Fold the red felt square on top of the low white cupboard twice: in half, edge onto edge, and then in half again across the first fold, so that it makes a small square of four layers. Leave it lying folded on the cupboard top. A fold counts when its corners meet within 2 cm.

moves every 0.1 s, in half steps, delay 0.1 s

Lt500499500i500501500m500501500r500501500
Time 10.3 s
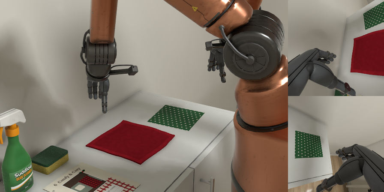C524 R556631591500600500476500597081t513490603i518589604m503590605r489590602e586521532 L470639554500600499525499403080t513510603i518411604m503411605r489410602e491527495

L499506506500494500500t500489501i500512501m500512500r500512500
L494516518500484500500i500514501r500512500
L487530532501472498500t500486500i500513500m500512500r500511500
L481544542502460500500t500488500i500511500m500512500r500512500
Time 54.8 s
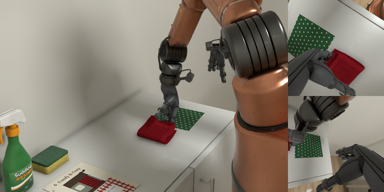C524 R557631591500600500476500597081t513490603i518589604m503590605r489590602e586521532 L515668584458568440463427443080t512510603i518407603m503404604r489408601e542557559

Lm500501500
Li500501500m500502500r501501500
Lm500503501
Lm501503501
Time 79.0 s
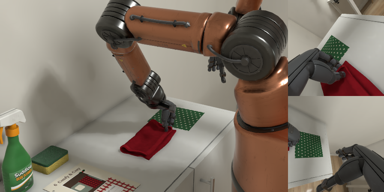C524 R557631591500600500476500597081t513490603i518589604m503590605r489590602e586521532 L519678590501600502446502416006t513471605i517453606m503453605r490453602e487574523

Lt500493500i500506499m500506500r500506500
Lt500492499i500507498m500506499r500506500
Lt500492498i500505499m500502499
Lt501483494i499510496m501505497
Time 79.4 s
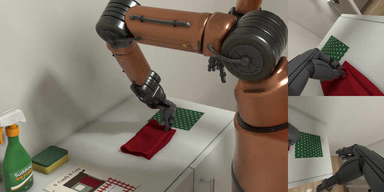C524 R557631591500600500476500597081t513490603i518589604m503590605r489590602e586521532 L519678590501600502446502416000t513469606i518456606m503457606r489459603e487573523

Lt502475490i499514494m501507496
Lt503472488i499515494m501508496
Lt503472488
L500502498
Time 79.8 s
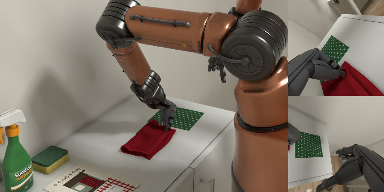C524 R557631591500600500476500597081t513490603i518589604m503590605r489590602e586521532 L519678590501600502446502416000t512469606i515458605m504458606r490462602e487573523

L499502496
L497502495
L497502495
L496502493
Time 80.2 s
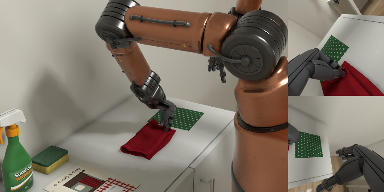C524 R557631591500600500476500597081t513490603i518589604m503590605r489590602e586521532 L518678590501600502446502416000t512469606i515458605m504458606r490462602e487573523

L496502493
L497502495
L497502497
L497502497
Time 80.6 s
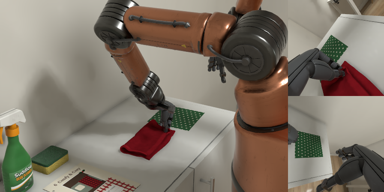C524 R557631591500600500476500597081t513490603i518589604m503590605r489590602e586521532 L518678588501600502446502416000t512469606i515458605m504458606r490462602e486573522

hold
hold
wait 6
L500494498
L500484498
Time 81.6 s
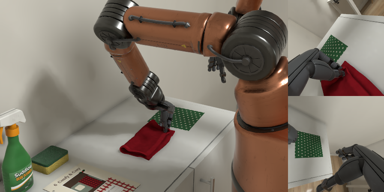C524 R557631591500600500476500597081t513490603i518589604m503590605r489590602e586521532 L518678588501600502446502416000t512469606i515458605m504458606r490462602e486573522

L502474500
L502466501
L504464501
L506466501
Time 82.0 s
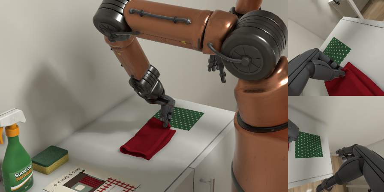C524 R557631591500600500476500597081t513490603i518589604m503590605r489590602e586521532 L518672588501600502446502416000t512469606i515458605m504458606r490462602e486569521

L506476501
L504484501
hold
hold
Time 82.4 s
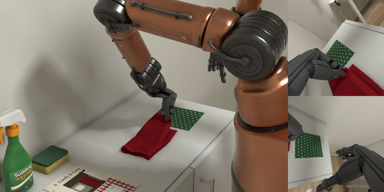C524 R557631591500600500476500597081t513490603i518589604m503590605r489590602e586521532 L519667589501600502446502416000t512469606i515458605m504458606r490462602e487564521

hold
L500500502
L501504506
L502510510500498500500
L501516512500496500500
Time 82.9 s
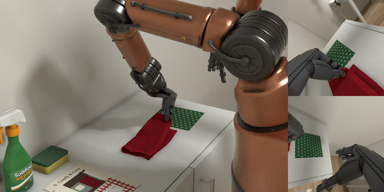C524 R557631591500600500476500597081t513490603i518589604m503590605r489590602e586521532 L519668589501600502446502416000t512469606i515458605m504458606r490462602e487564522

L503520512502496500500
L504522507502496500500
L503522505
L503522503
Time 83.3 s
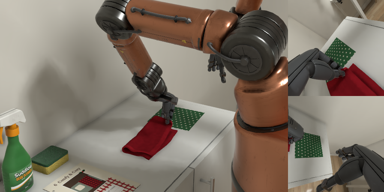C524 R557631591500600500476500597081t513490603i518589604m503590605r489590602e586521532 L519672591502600502449503414000t512469606i515458605m504458606r490462602e488568523

L502516501
L500510500
L500504500
hold
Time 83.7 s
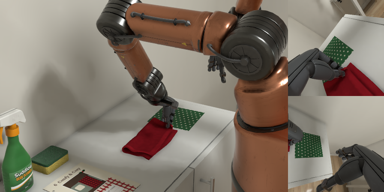C524 R557631591500600500476500597081t513490603i518589604m503590605r489590602e586521532 L520676592502600502449503414000t512469606i515458605m504458606r490462602e488572524

hold
L502500500502500500500
L504500499
L504500499
L504500499
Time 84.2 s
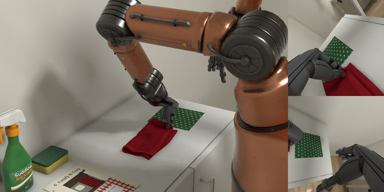C524 R557631591500600500476500597081t513490603i518589604m503590605r489590602e586521532 L520676592502600503449504414000t512469606i515458605m504458606r490462602e487573524

hold
hold
hold
L500498502t503476490i501512495m499505497r500498500
L503496503t501491496i502500499m499495499r500493500
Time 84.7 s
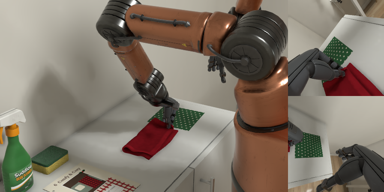C524 R557631591500600500476500597081t513490603i518589604m503590605r489590602e586521532 L520676592502600503449504414000t512469606i515458605m504458606r490462602e488573524

L506494507t501509498i502486501m499484499r499480501
L507490511t500515499i502482501m500481500r499479500
L507486513t500518499i501481499m500484500r500484500
L507480513498496500500t500511500i501490499m500492500r501492499
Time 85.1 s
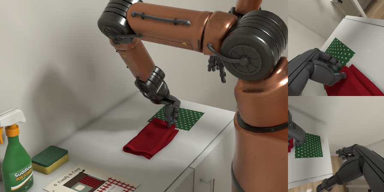C524 R557631591500600500476500597081t513490603i518589604m503590605r489590602e586521532 L522674594502600503449504414022t513478605i517444606m503442605r489442603e488572525

L506468509491480504500t500504500i500496499
L505456503483460506500
L497458495479440507500t500499500r500499500e563406546
L490466484479424505500e570416543
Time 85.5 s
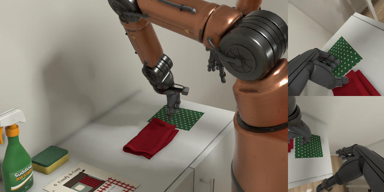C524 R557631591500600500476500597081t513490603i518589604m503590605r489590602e586521532 L522667595499600495468495405035t512485604i518437605m503437605r490437602e495560532

L478476470480416503500e563430530
L470482460482414500500e550446519
L466486453485414497500
L463490451489414497500
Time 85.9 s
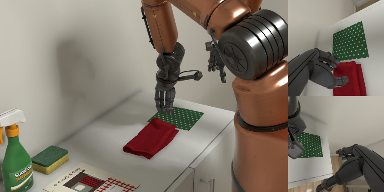C524 R557631591500600500476500597081t513490603i518589604m503590605r489590602e586521532 L517662588506598482529481406034t512484604i518437605m503437605r490437602e507545538

L465496451493414498500
L468498452498414499500
L468502452498414500500
L468504452498414500500e490504494
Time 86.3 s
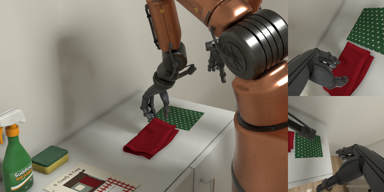C524 R557631591500600500476500597081t513490603i518589604m503590605r489590602e586521532 L511661577519597487579478443034t512484604i518437605m503437605r490437602e509541538

L468504454500414500500e486508493
L468504454500414500500e486508493
L468508454498412500500
L470512454498412500500
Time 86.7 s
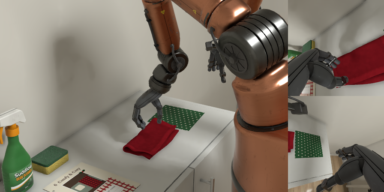C524 R557631591500600500476500597081t513490603i518589604m503590605r489590602e586521532 L504662568522597501597478503034t512484604i518437605m503437605r490437602e506542536

L470516454499414502500
L471522456497416505500
L479526464494426508500
L486526475492438508500
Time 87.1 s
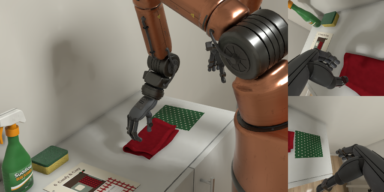C524 R557631591500600500476500597081t513490603i518589604m503590605r489590602e586521532 L497666558515598512577481561034t512484604i518437605m503437605r490437602e503546536

L492524485493452506500
L496522491493466504500
L499514496495484503500
hold
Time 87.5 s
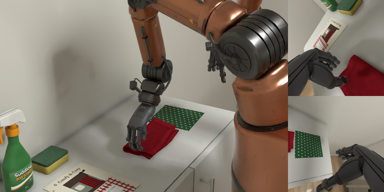C524 R557631591500600500476500597081t513490603i518589604m503590605r489590602e586521532 L496671555507599510554487584034t512484604i518437605m503437605r490437602e502554538

hold
hold
hold
L500500500i500501500m500501500r500503500
L502504500500496500500t500494500i500503500m500502500
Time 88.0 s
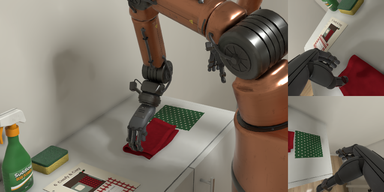C524 R557631591500600500476500597081t513490603i518589604m503590605r489590602e586521532 L496672555507599510554488584034t512484604i518437605m503437605r490437602e502555538

L502508500500494500500t500497500m500503500
L502512500500494500500t501492499i500504500
L502512500500494500500t500501500i501500500m501500500
L502510500500494500500i500501500m500501500
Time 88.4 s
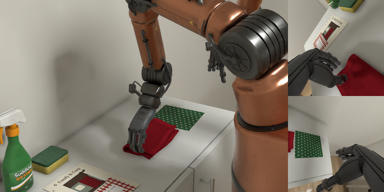C524 R557631591500600500476500597081t513490603i518589604m503590605r489590602e586521532 L496674555506599510550488586025t513478604i518441605m503440605r490440602e502557539

L500510502502494500500i500499500
L500510502
L502512500500498500500
L501512498
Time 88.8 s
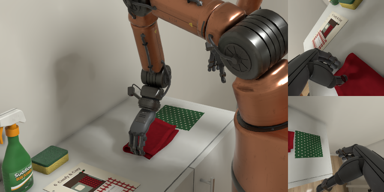C524 R557631591500600500476500597081t513490603i518589604m503590605r489590602e586521532 L496676556506599511547487587028t513481604i518440605m503441605r490440602e502559539

L500510498
L500510500
L500510500
L500500500
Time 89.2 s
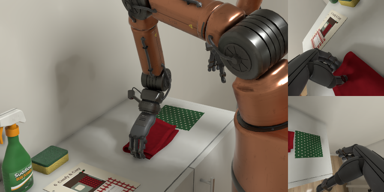C524 R557631591500600500476500597081t513490603i518589604m503590605r489590602e586521532 L496678555506599511547488587028t512481604i518440605m503441605r490440602e502561540

Lt500499500
hold
hold
hold
Li500501500
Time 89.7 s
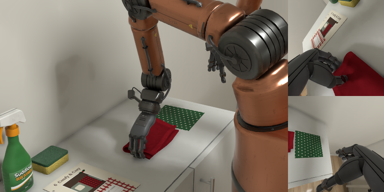C524 R557631591500600500476500597081t513490603i518589604m503590605r489590602e586521532 L496678556506599511547488587028t512481604i518440605m503441605r490440602e502561540

Lt501499500m500501500r500501500
Lt500495500i500504500m500505500r500505500
L500502500i500504500
Li500504500m500505500r500505500
L500504500t500496500i500504500m500505500r500505500
Lt500496500i500504500m500505500r500505500
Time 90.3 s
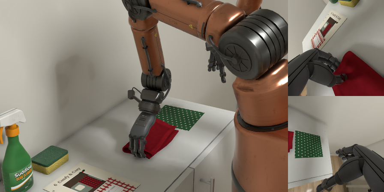C524 R557631591500600500476500597081t513490603i518589604m503590605r489590602e586521532 L496678556506599511547487587020t512478604i518444605m503445605r490445602e502561540

Lt500495500i500504500m500505500r500505500
Lt501494500i500505500m500505500r500505500
Lt501494500i500505500m500505500r500505500
L501504498t501493500i500505500m500505500r500505500
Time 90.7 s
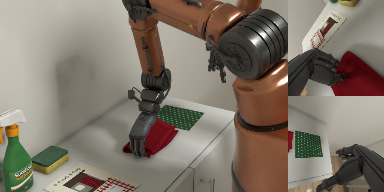C524 R557631591500600500476500597081t513490603i518589604m503590605r489590602e586521532 L496678556506599511547487587013t512476605i518449605m503451605r490451602e502561540

Lt501498499i500505500m500506500r500505500
Li500505500m500506500r500506500
Lt500499499i500506500m500506499r500506500
Li500506499m500505499
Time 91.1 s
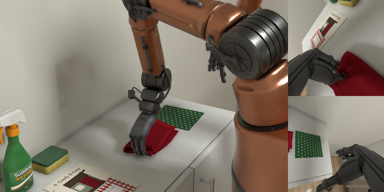C524 R557631591500600500476500597081t513490603i518589604m503590605r489590602e586521532 L496678556506599511547487587007t513475605i518454606m503457606r490457603e502561540

Li500506498
Lt501492499i500503499
L500506500t501483495i499506497m501505497
Lt502476492i498511496m502507496
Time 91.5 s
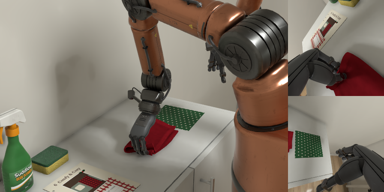C524 R557631591500600500476500597081t513490603i518589604m503590605r489590602e586521532 L496678556506599511547487587004t512476605i518459605m503460606r490461603e502561540

L500504498t503475491i498512495m502508496
hold
hold
Lt502475490
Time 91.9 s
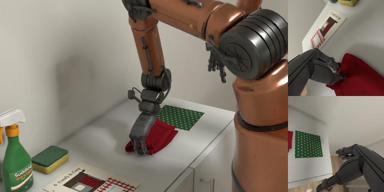C524 R557631591500600500476500597081t513490603i518589604m503590605r489590602e586521532 L496678556506599511547487587001t514474605i521461604m507460606r490461603e502561540

Lm497509495
hold
L500500498
L497494497t502474490
L494488491
L490484484
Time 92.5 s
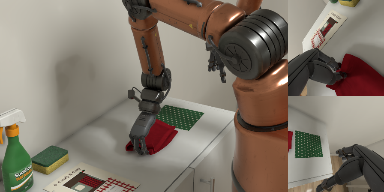C524 R557631591500600500476500597081t513490603i518589604m503590605r489590602e586521532 L496678555506599511547487587001t514474605i521461604m507460607r490461603e502561539

L488484476
L485486471
L483486473
L488488478
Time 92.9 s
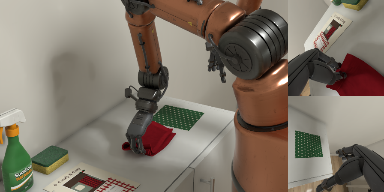C524 R557631591500600500476500597081t513490603i518589604m503590605r489590602e586521532 L494675551506599511547487587001t514474605i521461604m507460607r490461603e500557537

L493490487
hold
hold
hold
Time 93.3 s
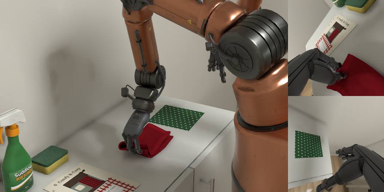C524 R557631591500600500476500597081t513490603i518589604m503590605r489590602e586521532 L492673547506599511547488587001t514474605i521461604m507460607r490461603e499554535

L503492503495500503500
L506482509487500507500
L510474516482500511500
L516470525477502514500
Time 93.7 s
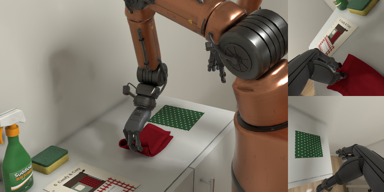C524 R557631591500600500476500597081t513490603i518589604m503590605r489590602e586521532 L492671549503600505547495588001t514474605i521461604m507460607r490461603e500554536

L524464537473502515500
L529460551471502517500
L538464563475502514500
L545474574478502512500
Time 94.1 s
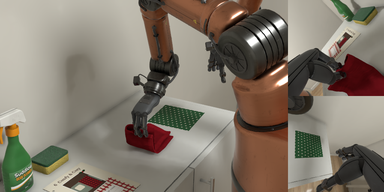C524 R557631591500600500476500597081t513490603i518589604m503590605r489590602e586521532 L497663557491598485548517586000t514473605i522461605m507459607r490461603e509557545

L544496578480500511500
L541518574482500511500
L535532559487500507500
L527536545495500505500
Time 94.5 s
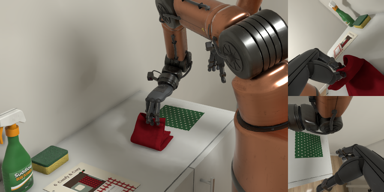C524 R557631591500600500476500597081t513490603i518589604m503590605r489590602e586521532 L506663573485594471546533582000t514473605i522461605m507459607r490461603e523571555

L515532529
L509526518
L504516509
hold
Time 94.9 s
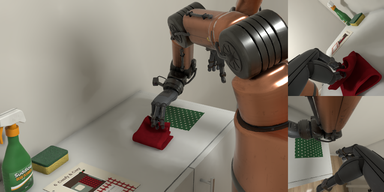C524 R557631591500600500476500597081t513490603i518589604m503590605r489590602e586521532 L509670579483594470545535582000t514473605i522461605m507459607r490461603e531585557

hold
hold
L500498500t501480493i495506497m497506496r499496501
L500496502500500498500t499502501i497487503m497490501r498479504
L503496503t499529501i498463503m499465502r497462503
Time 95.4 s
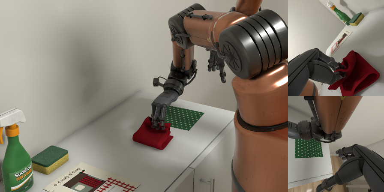C524 R557631591500600500476500597081t513490603i518589604m503590605r489590602e586521532 L509670580483594470546534582001t513473605i520460605m505459607r489459603e531586557

L503494505t501535499i500457500m499457499r499456498
L503490505504500499500t500533496i499462496r501470496
L503486503507500496500t500517496m499483496r503485496
L503480503511500493500m499491498r502494498
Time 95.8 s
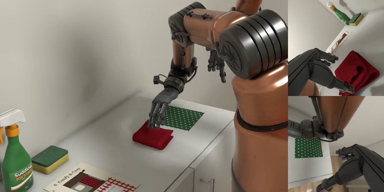C524 R557631591500600500476500597081t513490603i518589604m503590605r489590602e586521532 L509668581484595472546532583076t513507604i518419607m504417607r488414603e531585557

L500474502514500490500
L500468498517504492500
L497464495517508492500
L495456487516512490500
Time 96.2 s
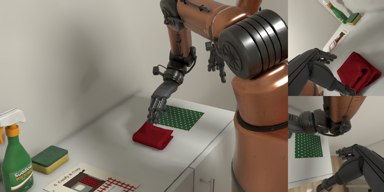C524 R557631591500600500476500597081t513490603i518589604m503590605r489590602e586521532 L510663581489598482549521584080t513511603i518414605m503410605r489410602e526573556

L491448480516516488500
L481444465516522488500
L476444450514528488500
L470448435510532491500
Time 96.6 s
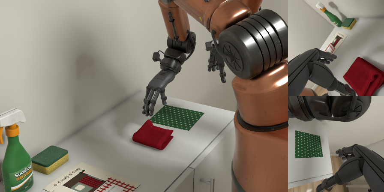C524 R557631591500600500476500597081t513490603i518589604m503590605r489590602e586521532 L507652576496600496562506578080t513511603i518414605m503410605r489410602e518554549

L465454426507532494500
L462464421503532495500
L460472419500534498500
L460478419498534500500
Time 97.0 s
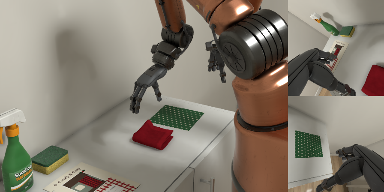C524 R557631591500600500476500597081t513490603i518589604m503590605r489590602e586521532 L500643560500600501579499561080t513511603i518414605m503410605r489410602e511535536

L462480421500534500500
L466484428500530500500
L470490437500526500500
L476496452500518500500
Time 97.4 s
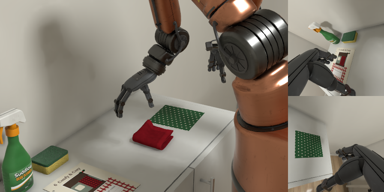C524 R557631591500600500476500597081t513490603i518589604m503590605r489590602e586521532 L493639544500600500592499540080t513511603i518414605m503410605r489410602e508524523

L484498467500512500500
L492498483
L498498492498502500500
hold
